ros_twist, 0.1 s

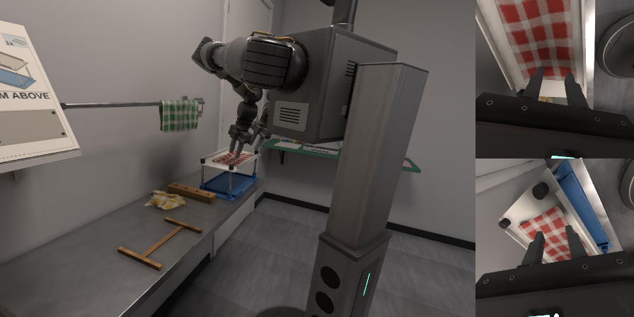R 550 -147 212, 32 20 -93, -94 -6 -34, 37. L 479 32 207, 26 7 -96, -96 -8 -26, 37. Base. Camera -382 667 487, 76 -58 -28, -59 -81 7

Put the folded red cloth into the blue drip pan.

right_twist: {linear: {x: -0.022, y: 0.015, z: 0.002}, angular: {x: 0.16, y: 0.13, z: -0.55}}
right_gripper: {position: 0.041}
left_twist: {linear: {x: 0.057, y: -0.027, z: 0.007}, angular: {x: 0.11, y: 0.23, z: -0.53}}
left_gripper: {position: 0.041}
cmd_vel: {linear: {x: 0.000, y: 0.000}, angular: {z: 0.00}}
